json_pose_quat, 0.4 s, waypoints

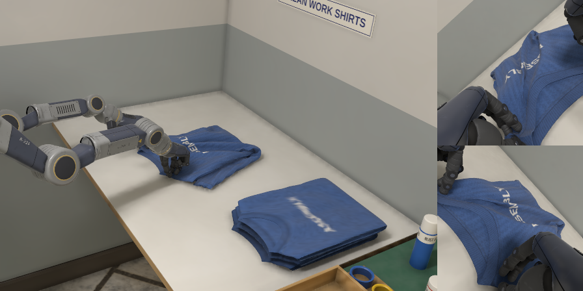R 710 -44 817, 9 3 -100, 92 38 9, 6, tips 15 34 125, 24 55 126, 6 55 126, -10 40 66, -21 39 60. L 704 149 819, 30 -4 -95, -94 13 -30, 4, tips 15 -35 125, 24 -53 126, 6 -55 126, -10 -40 66, -22 -39 59. Base. Camera 15 -1300 1692, 50 73 -47, 84 -54 7
{"right": {"position": [0.710, -0.044, 0.817], "rotation": [0.026, 0.555, 0.831, 0.038], "gripper": 0.006, "thumb": [0.015, 0.034, 0.125], "index": [0.024, 0.055, 0.126], "middle": [0.006, 0.055, 0.126], "ring": [-0.010, 0.040, 0.066], "little": [-0.021, 0.039, 0.060]}, "left": {"position": [0.704, 0.149, 0.819], "rotation": [0.101, -0.650, 0.744, -0.116], "gripper": 0.004, "thumb": [0.015, -0.035, 0.125], "index": [0.024, -0.053, 0.126], "middle": [0.006, -0.055, 0.126], "ring": [-0.010, -0.040, 0.066], "little": [-0.022, -0.039, 0.059]}, "base": [0.000, 0.000, 0.000]}

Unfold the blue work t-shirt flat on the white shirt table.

{"right": {"position": [0.714, -0.043, 0.816], "rotation": [0.046, 0.554, 0.829, 0.062], "gripper": 0.000, "thumb": [0.015, 0.043, 0.124], "index": [0.024, 0.046, 0.124], "middle": [0.006, 0.046, 0.125], "little": [-0.021, 0.039, 0.059]}, "left": {"position": [0.709, 0.148, 0.818], "rotation": [0.129, -0.645, 0.738, -0.149], "gripper": 0.000, "thumb": [0.015, -0.044, 0.124], "index": [0.024, -0.047, 0.124], "middle": [0.006, -0.047, 0.126], "ring": [-0.010, -0.040, 0.065]}}
